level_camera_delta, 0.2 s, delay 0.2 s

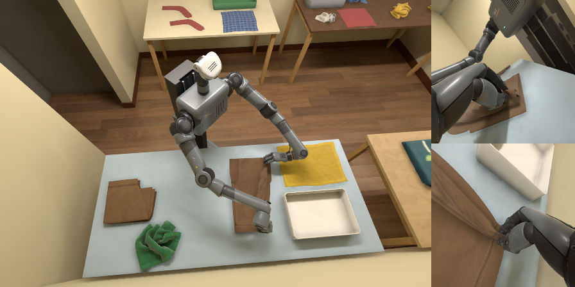R 250 1290 138, -36 93 -3, 93 36 -11, 2, tips 17 41 122, 25 59 125, 6 60 124, -13 54 121. L 343 1291 555, -61 79 -5, 78 61 11, 0, tips 16 -43 121, 25 -59 125, 6 -59 125, -13 -54 121. Base. Camera 1329, 0 88 47, 100 0 0

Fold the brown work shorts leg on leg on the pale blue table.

R504500500500500501512t500490501i500503500m500503500r499508500 L503498500500500500519t500515502i500496500m500497499r499491500 B500500500
